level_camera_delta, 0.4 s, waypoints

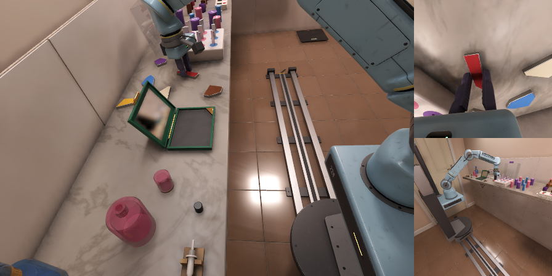R -113 352 604, 11 99 -6, -46 0 -89, 20. Base. Camera 1261, -9 74 67, 99 12 0

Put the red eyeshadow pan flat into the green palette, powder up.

R500500500500500500495
